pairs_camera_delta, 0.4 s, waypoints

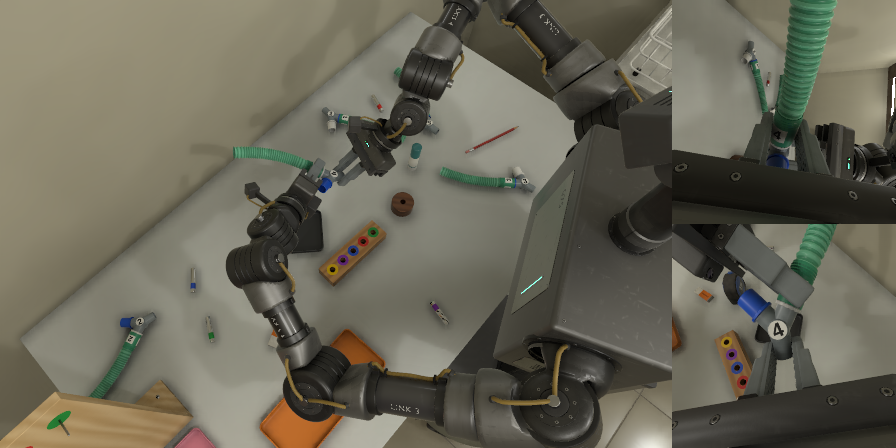R 11 -106 1027, -64 53 55, -42 -85 33, 19. L -43 -116 1003, 35 -66 67, 45 -51 -73, 25. Base. Camera 1076, -1 -41 -91

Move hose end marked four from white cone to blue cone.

R: position x=+3 y=+1 z=+1 rotation rx=+0.3 ry=+0.1 rz=-0.4 grip=-19 | L: position x=-21 y=-8 z=-7 rotation rx=+0.1 ry=-0.1 rz=-0.3 grip=-25 | base forward=+0 left=+0 turn_left=+0.0
